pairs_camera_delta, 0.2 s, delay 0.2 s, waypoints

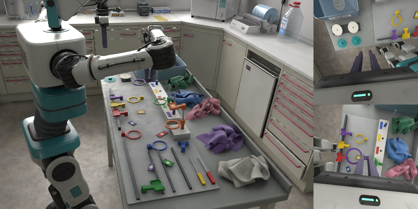R -38 -128 1339, -12 65 75, 97 -10 24, 15. L -297 -341 1577, -3 87 49, 24 48 -84, 24. Base. Camera 738, 3 -87 -49

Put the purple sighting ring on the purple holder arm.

R: position x=+91 y=+21 z=-65 rotation rx=+0.3 ry=-1.1 rz=+0.1 grip=-15 | L: position x=+0 y=+0 z=+0 rotation rx=+0.1 ry=+0.0 rz=+0.0
